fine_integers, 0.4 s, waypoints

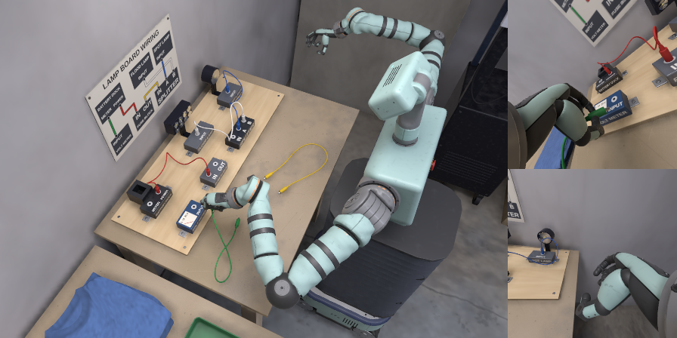R 470 -401 1084, 23 52 -82, 91 -41 0, 24, tips 13 14 90, 14 64 91, 5 37 62. L 508 338 978, 26 10 -96, -88 -37 -28, 2, tips 15 -27 90, 16 -46 92, 6 -37 52. Base. Camera 93 855 2120, 26 -51 -82, -89 -45 0
47038,-40052,108367,-22874,-14829,-7122,2365,1325,1427,9021,1383,6447,9129,505,3656,6241,50801,33797,97758,-24152,16019,-2386,182,1456,-2745,9011,1550,-4635,9189,575,-3738,5240,0,0,0

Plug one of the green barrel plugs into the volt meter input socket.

47011,-40059,108370,-22869,-14830,-7125,2350,1319,1443,9001,1383,6462,9134,504,3655,6229,53440,33922,100785,-19786,17652,2150,0,1760,-4815,7707,2051,-2624,7487,578,-3741,5231,3,-3,1
